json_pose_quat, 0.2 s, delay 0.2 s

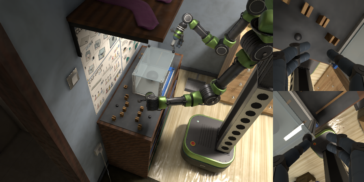R 517 -196 1070, -1 0 -100, -50 -87 0, 30, tips 0 -24 146, 12 23 147, -12 23 147. L 562 318 919, 10 -27 -96, 43 -85 29, 32, tips 0 25 145, 12 -24 147, -12 -24 147. Base. Camera 327 1165 2105, 24 -60 -76, -93 -36 0
{"right": {"position": [0.517, -0.196, 1.070], "rotation": [0.002, 0.966, -0.258, -0.002], "gripper": 0.030, "thumb": [0.000, -0.024, 0.146], "index": [0.012, 0.023, 0.147], "middle": [-0.012, 0.023, 0.147]}, "left": {"position": [0.562, 0.318, 0.919], "rotation": [0.146, 0.963, 0.227, 0.017], "gripper": 0.032, "thumb": [0.000, 0.025, 0.145], "index": [0.012, -0.024, 0.147], "middle": [-0.012, -0.024, 0.147]}, "base": [0.000, 0.000, 0.000]}

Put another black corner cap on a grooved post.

{"right": {"position": [0.516, -0.196, 1.070], "thumb": [0.000, -0.025, 0.146]}, "left": {"position": [0.546, 0.344, 0.883], "rotation": [0.002, 0.966, 0.259, -0.001], "middle": [-0.012, -0.024, 0.146]}}
